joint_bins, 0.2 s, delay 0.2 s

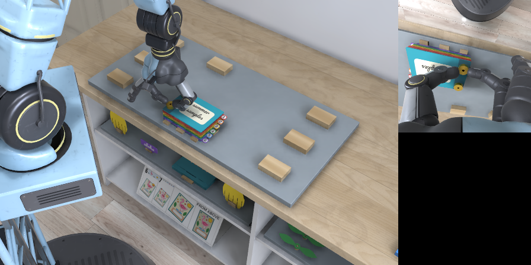R joints -30 25 2 143 -9 10 -92, 402 209 69, 4 1 -100, -67 74 -2, 16, tips 0 -23 158, 30 107 170, 0 16 160, -30 106 171. Torso joints 510. Camera 183 -741 973, 21 66 -72, 95 -31 0

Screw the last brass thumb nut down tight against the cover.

113 128 112 129 166 126 180 1 128 128 128 128 128 128 128 128 128 128 128 128 128
